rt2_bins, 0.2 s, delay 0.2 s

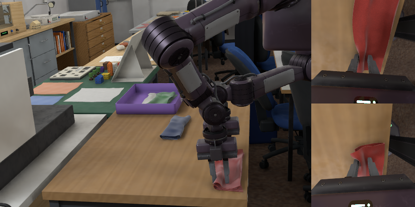R 271 6 14, -9 -2 -100, -97 -21 9, 25. L 235 180 14, -8 -2 -100, -97 -22 8, 25. Base. Camera -110 1341 618, 40 -87 -29, -91 -40 -7

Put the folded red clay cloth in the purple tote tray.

0 127 128 128 128 130 128 213 126 128 128 128 129 128 214 128 128 128
